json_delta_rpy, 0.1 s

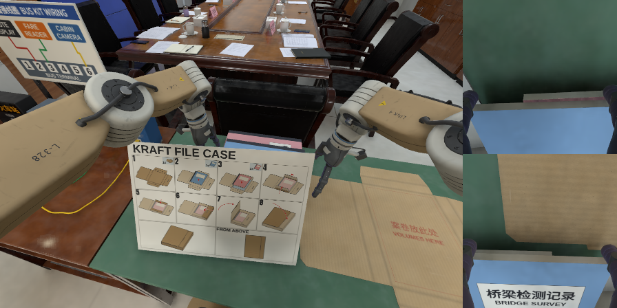R 542 -158 63, 0 17 -99, -100 0 0, 126, tips 0 -74 146, 0 73 146. L 542 185 64, 0 -20 -98, 100 0 0, 126, tips 0 74 146, 0 -73 147. Base. Head 13 46. Camera 103 18 566, 68 15 -72, 22 -98 0

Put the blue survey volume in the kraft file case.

{"right": {"position": {"x": -0.2, "y": 0.4, "z": -0.3}, "thumb": {"thumb_x": 0.0, "thumb_y": 1.1, "thumb_z": 0.3}}, "left": {"position": {"x": -0.2, "y": -0.5, "z": -0.5}}}
